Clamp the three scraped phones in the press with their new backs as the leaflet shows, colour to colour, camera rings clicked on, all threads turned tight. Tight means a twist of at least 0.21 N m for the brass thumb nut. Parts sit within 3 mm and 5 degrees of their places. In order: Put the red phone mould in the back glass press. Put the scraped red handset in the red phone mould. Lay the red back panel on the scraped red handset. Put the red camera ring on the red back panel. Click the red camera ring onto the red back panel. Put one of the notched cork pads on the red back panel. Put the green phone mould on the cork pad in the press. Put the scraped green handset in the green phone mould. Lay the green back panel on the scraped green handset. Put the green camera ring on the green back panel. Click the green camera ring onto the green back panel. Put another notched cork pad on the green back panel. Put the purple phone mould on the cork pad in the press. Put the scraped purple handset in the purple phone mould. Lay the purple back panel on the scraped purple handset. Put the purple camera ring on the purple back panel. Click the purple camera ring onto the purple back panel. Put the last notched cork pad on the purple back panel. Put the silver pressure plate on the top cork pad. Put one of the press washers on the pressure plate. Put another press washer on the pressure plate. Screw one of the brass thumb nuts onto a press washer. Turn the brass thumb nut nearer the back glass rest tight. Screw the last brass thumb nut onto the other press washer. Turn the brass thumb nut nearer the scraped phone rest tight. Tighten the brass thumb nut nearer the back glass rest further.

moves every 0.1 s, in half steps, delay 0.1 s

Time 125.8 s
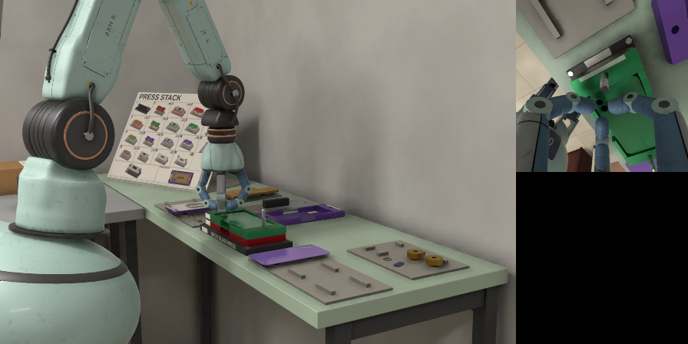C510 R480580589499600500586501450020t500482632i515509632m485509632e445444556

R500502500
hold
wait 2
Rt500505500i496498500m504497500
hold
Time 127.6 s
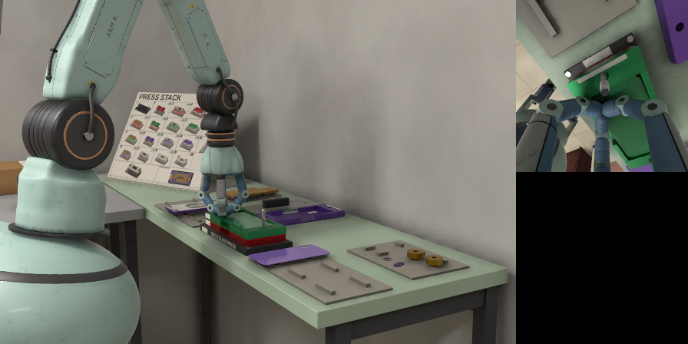C510 R480582588500600499586500450000t500493633i507504633m493504634e446445557

Rt500511491i485491487m515492487
Rt500519484i476486475m524486475
Rt500523479i472484466m528484466
Rt500522480i473484467
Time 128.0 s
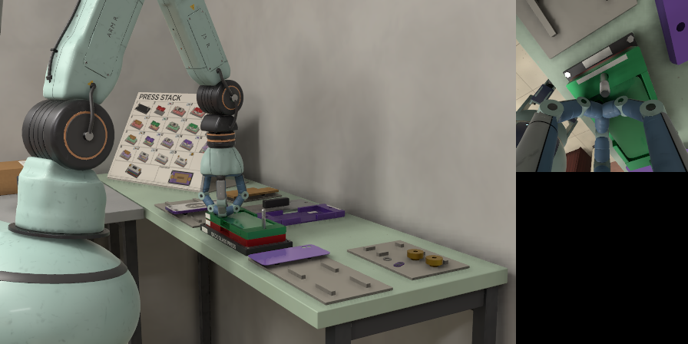C510 R480582588500600499586500450000t500494632i506503632m495503632e446445558

Ri474484468
R500502500500504500500
R500502500500508500500
R500502500500510500500
R500502500500508500500t500519482i475485471m525485471
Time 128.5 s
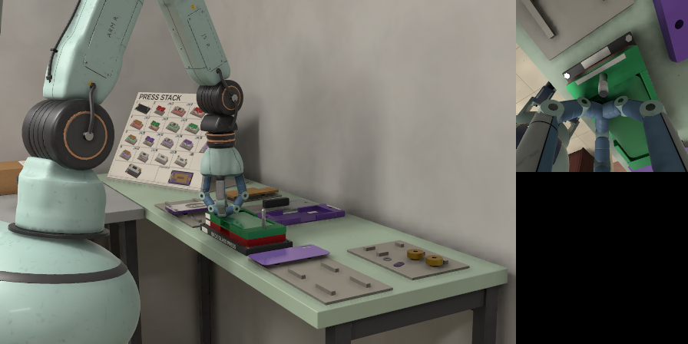C510 R480582588500600499584500447000t500495632i505503632m495503632e446445558

Rt500515486i479488478m521488477
Rt500512490i483491484m517491483
Rt500508493i488494489m512494489
Rt500503496i493497494m507497494
R498504499t500499499i499501498m502500498
R498512499t500499500i499501499m501500499
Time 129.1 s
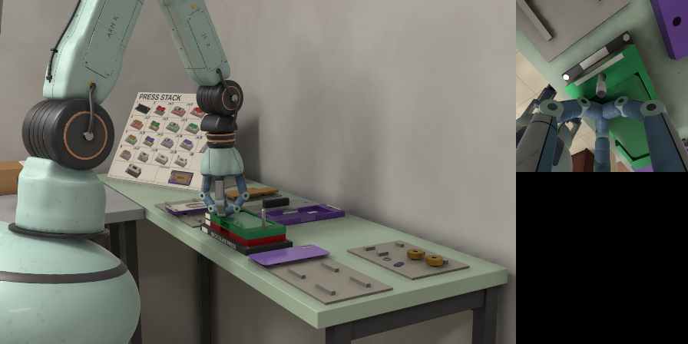C510 R480582588500600499583499444000t500494631i505504632m494504632e446445558

R501520498i499500499m501500499
R501526498t500506497i492495494m509495494
R501530498t500514491i482490484m519490483
R500528500t500520484i474485473m526485472
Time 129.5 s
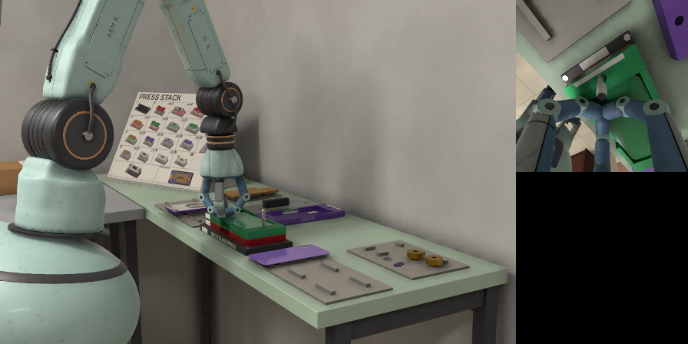C510 R480583588500600500583499444000t500493629i506504630m494504630e447446558

R500528500t500520485
Rt500520485m526485473
hold
hold
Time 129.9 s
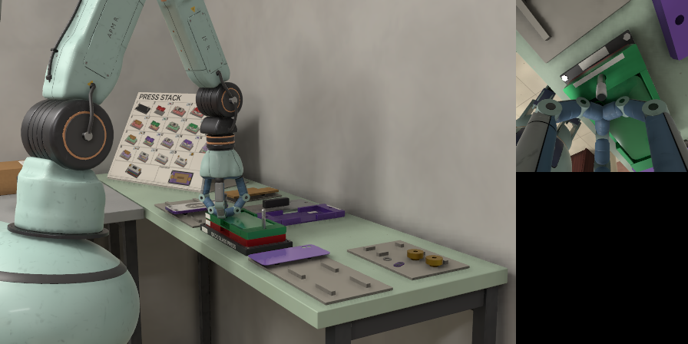C510 R480583588501600499583499444000t500494629i506504629m494504629e447446559

R500532500i474484473m527484472
R500534500t500521485
hold
Rt500521484
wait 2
R500510500
R500484500
R500460500t500521482i474484470m527484469
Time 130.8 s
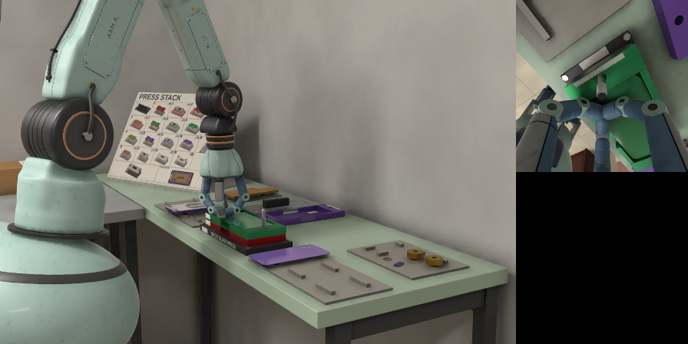C510 R480583588501600499583499444000t500495631i505504631m494504631e447446558

R498440499m527484468
R498438499
R500454500
R500478500
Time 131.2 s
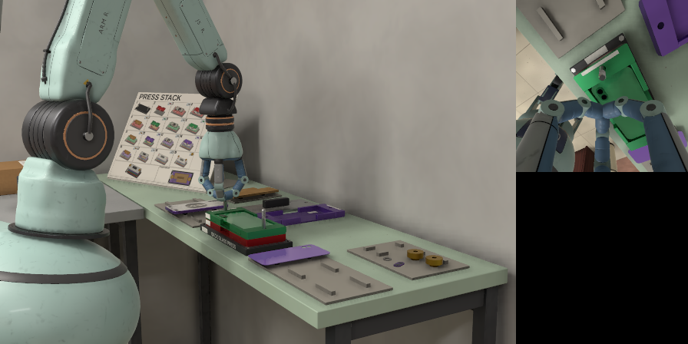C510 R479572588500600500583499444000t500495632i505504632m495504632e440441551

hold
hold
R502488507t500519483i475485471m525485471
R504476518500502500500t500504498i489493493m511493493
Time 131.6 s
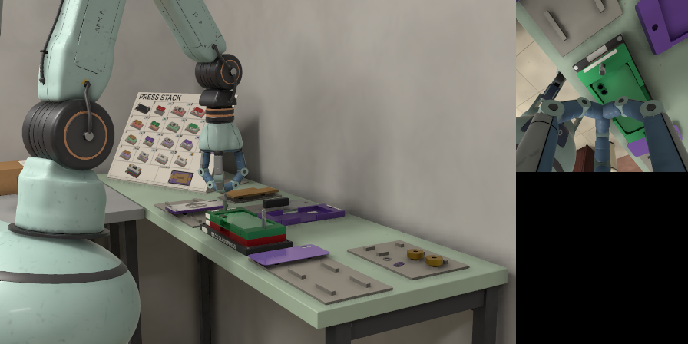C510 R479569588500600499583500444000t500495632i505504632m495504632e438441549

R507478541500504500500t500473513i522513513m479513513
R508490562500506500500t500449515i542525514m460524513
R513498583500508500500t500454512i542525512m458526512
R516500597500510500500t500472502m472516503
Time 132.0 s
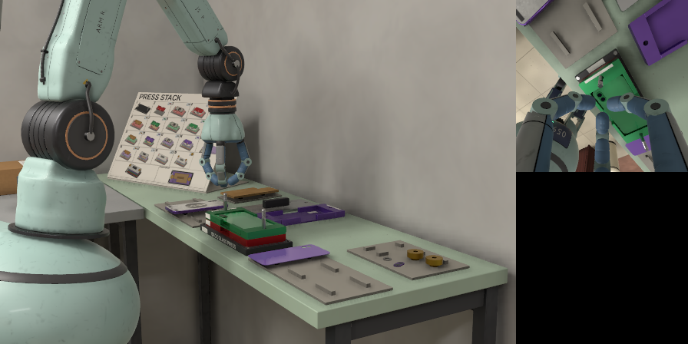C510 R481565596500600499581499442037t500471644i522513643m479513643e439441551

R517500602500512500500i511506500m488507500
R516500603502512501500t500497499
R516500603502512501500m499500500
R516500603502514501500
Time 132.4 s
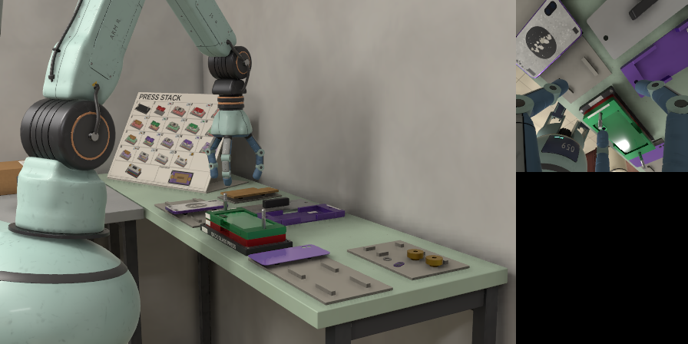C510 R484565618500600499576499435097t500443646i548529647m452529647e445447564

R517502602502514501500t500501500i500499500
R517502602503514499500m500499500
R516504603501514498500
R516508603500512500500
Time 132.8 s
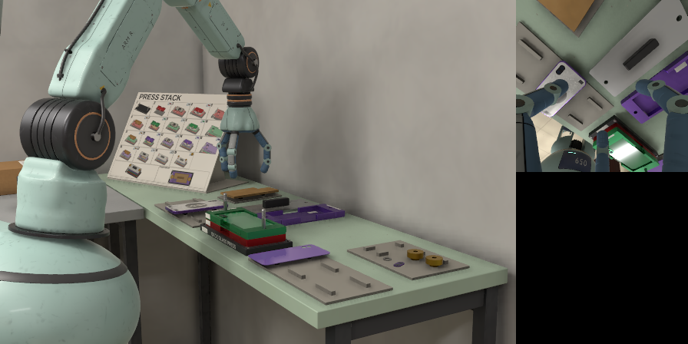C510 R488565641500600499569499428097t500443646i549529647m451529647e451457577

R517520602502512501500
R516534597503512499500
R515546590503510499500
R513552581503508499500
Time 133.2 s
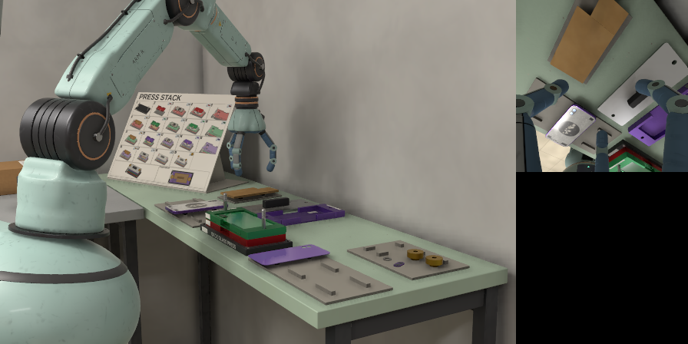C510 R492569663500600498562499421097t500444646i549528647m451528647e455473593

R512548562503506499500
R508536543500504500500
R505520523
R503510510503500499500
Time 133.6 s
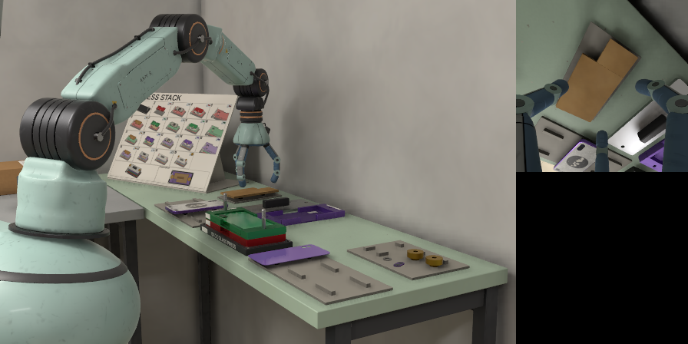C510 R494578676500600498558499419097t500444646i549528647m451528647e458490603

R501502503
hold
hold
hold
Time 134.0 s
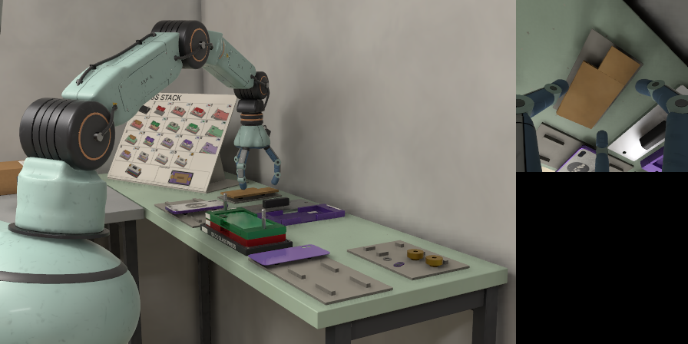C510 R494580678500600499558499418097t500444646i549528647m451528647e458492604

hold
R500510500500502500500
R498522499
R498524499500502500500
R499520502500504500500
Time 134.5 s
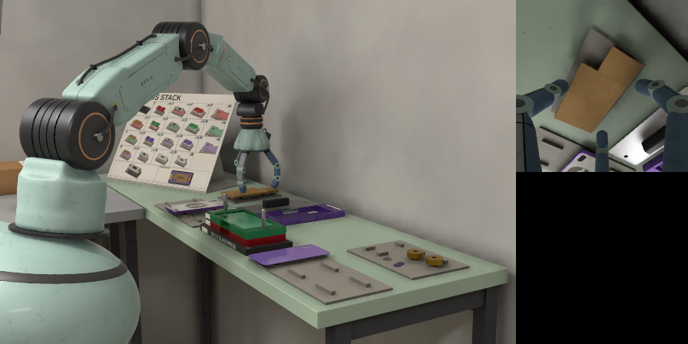C510 R494583678500600499557499418097t500444646i549528647m451528647e458493604

R499512502
hold
hold
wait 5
Rt500511500i493496500m507496500
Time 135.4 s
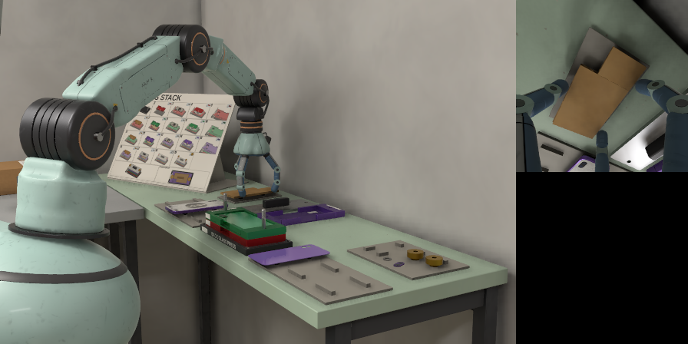C510 R494585678500600499555499417097t500444646i549528647m451528647e458494605

hold
Rt500510500i493496500m507496500
Rt500511499i493495499m507495499
Rt500511499i493495500m507495500
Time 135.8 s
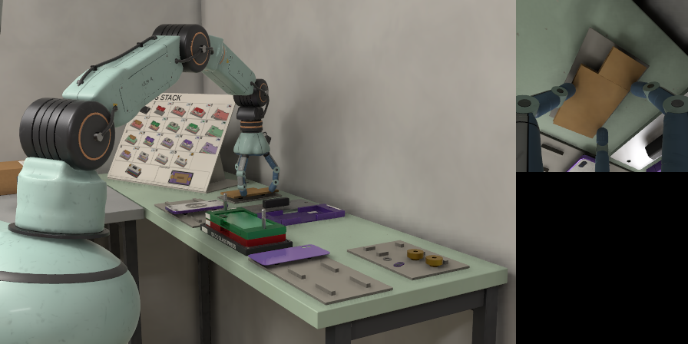C510 R494585678500600499556499417083t500453647i543525647m457526647e458494605

Rt500511498i493495499m506494499
Rt500511498i494493499m505493499
Rt500511498i496492499m504492499
Ri498492499m503492499
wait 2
R500494500
R500482500
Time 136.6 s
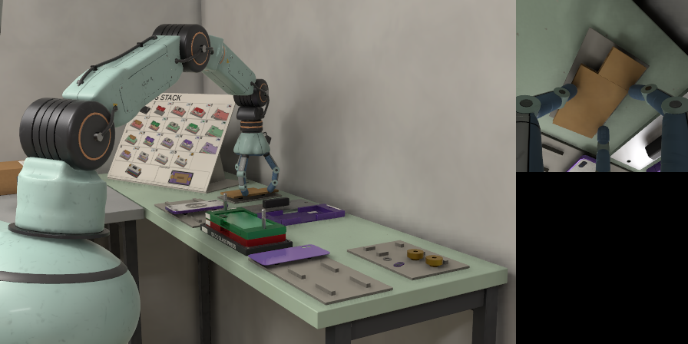C510 R494585678500600499555499417076t500455646i539525647m461525646e458494605

R500468500
R500460500
R500458500
R500464500
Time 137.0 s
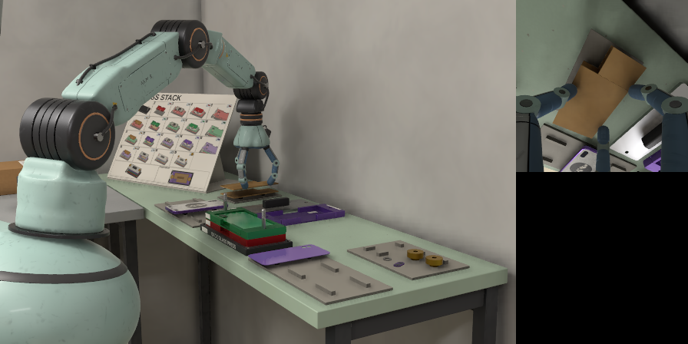C510 R494580678500600499555499417076t500455646i539525647m461525646e458491604

R500478500
hold
hold
hold
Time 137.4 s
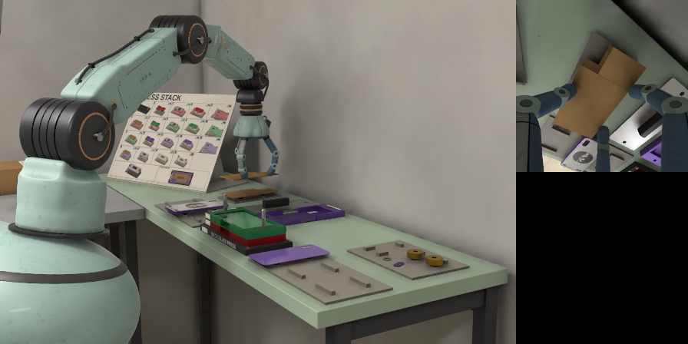C510 R494574678500600499555499417076t500455646i539525647m461525646e457489603

R499490472500494500500
R499476442500486500500
R499464419500474500500
R500462404500464500500
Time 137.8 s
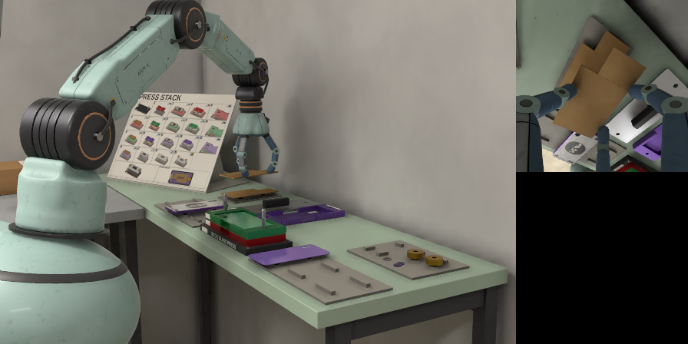C510 R494571670500600499562499421076t500455646i539525647m461525646e457482599

R501464396501456498500
R499470396499452497500
R500476394498448499500
R499484391498446499500
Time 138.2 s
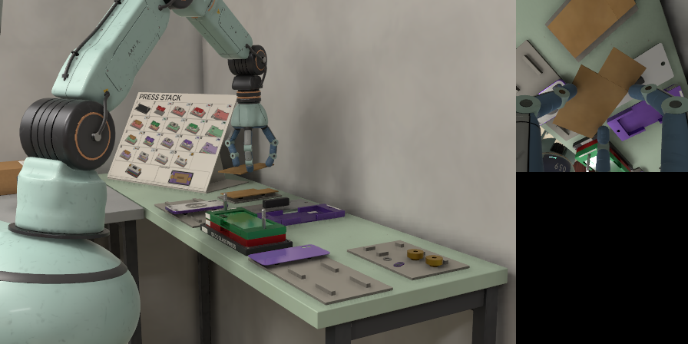C510 R494564651502600500582499442076t500455646i539525647m461525646e454463583

R499492391499446497500
R500498394499444497500
R501500390496444499500
R501500390496446499500
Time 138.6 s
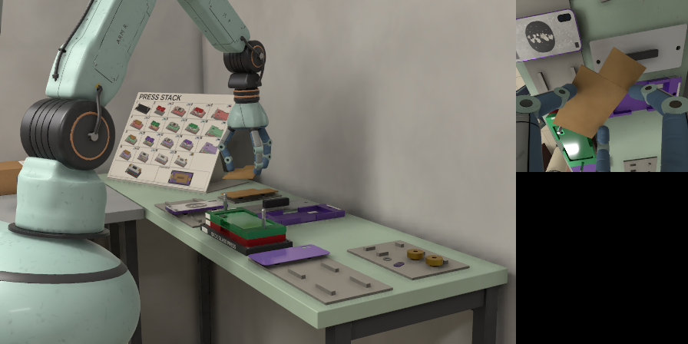C510 R494562624503600502599497486076t500455646i539525647m461525646e449451568

R499500389497446497500
R499500391497448497500
R500500394496452499500
R500500400496458499500
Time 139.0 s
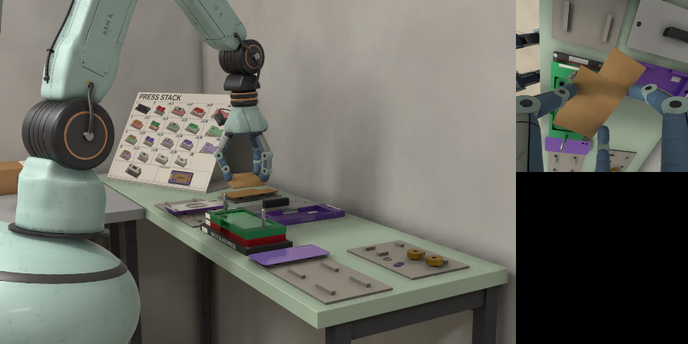C510 R493562600504600502597496525076t500455646i539525647m461525646e443443555

R502506418498468499500
R501514439498478499500
R501528462498488499500
R500542481498494499500
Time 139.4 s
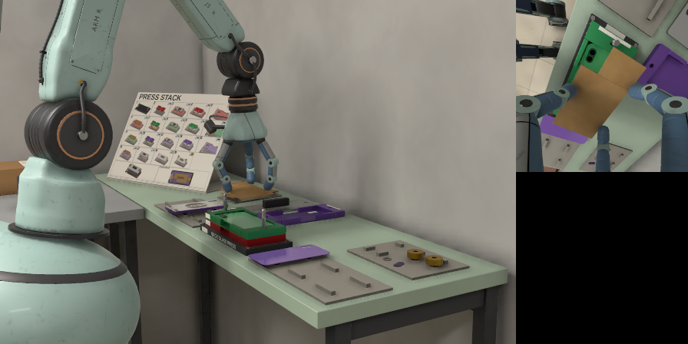C510 R493563584504600502589495545076t500455646i539525647m461525646e439440548

R501550492
R501550496
R500532500
R500514500
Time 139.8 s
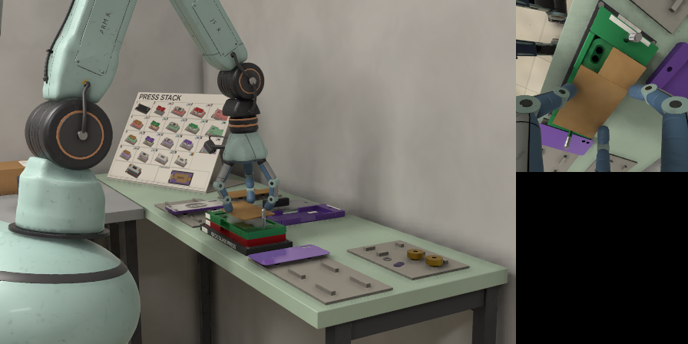C510 R493574581504600502588496547076t500455646i539525647m461525646e445443551

R500504500
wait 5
R499498502
hold
R500500500
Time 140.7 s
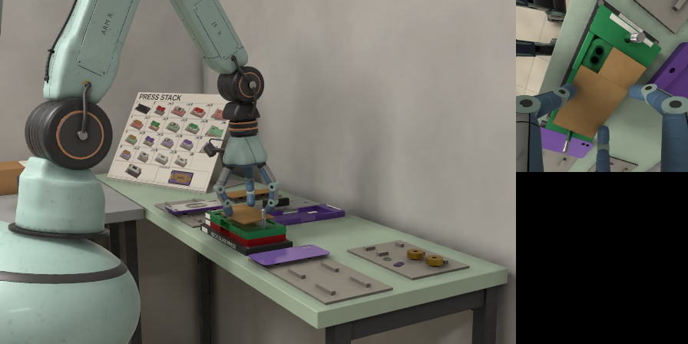C510 R493575582504600502588495547076t500455646i539525647m461525646e446443552

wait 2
R501502498
R501506498
R501508498
R500508500
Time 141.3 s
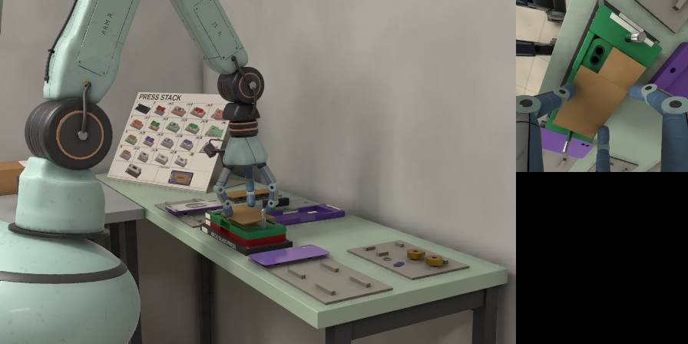C510 R493576581504600502588495547076t500455646i539525647m461525646e446444553

R500510500
R500510500
R500508500
hold
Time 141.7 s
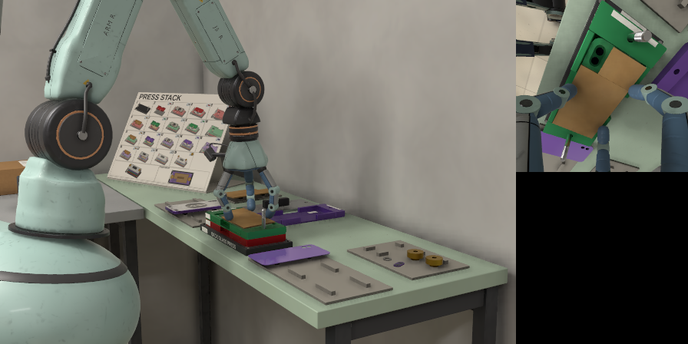C510 R493578581504600502588495547076t500455646i539525647m461525646e448444554

hold
Rt500506500i498495499m502495499
R500498500t500502500i499498500m501498500
R500490500t500499500i501501500m499501500
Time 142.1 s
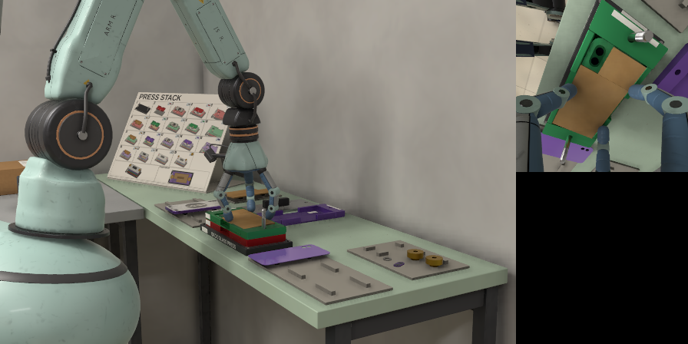C510 R493578581504600502588496547076t500455647i539525646m461525646e448445554

R499480502t500497500i503502500m497502500
R498468506t500495500i505503500m495503500
R495460509t500490500i508504500m492504500
R492458512i507502500m493502500
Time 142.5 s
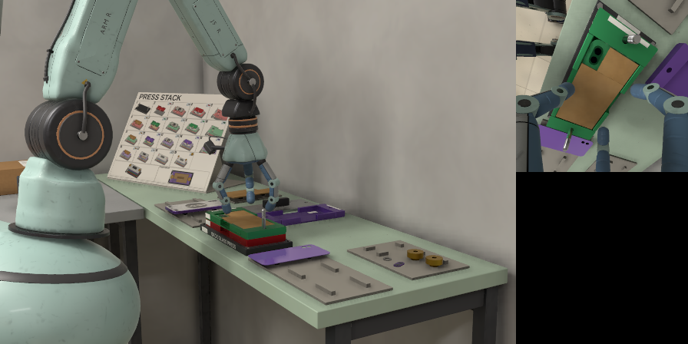C510 R493573582504600502588495547084t500451647i542527646m458527646e445443552

R493464514
R496478511
hold
hold
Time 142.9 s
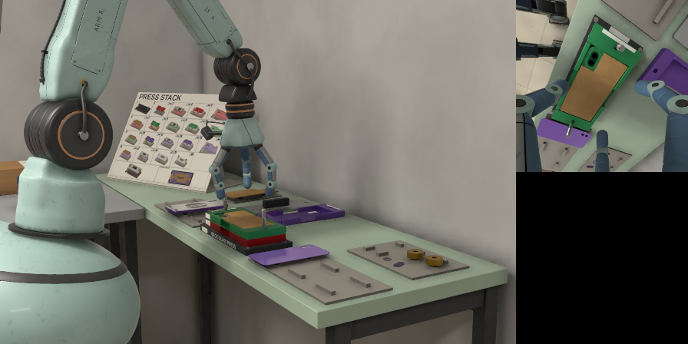C510 R492566585505600502588495547095t500444647i548528646m453528646e440441549

hold
hold
R507496509500510500500t500495500i505502500m495502500
R515490518502522501500t500485500i513507500m487507500
R523492530502536501500t500487500
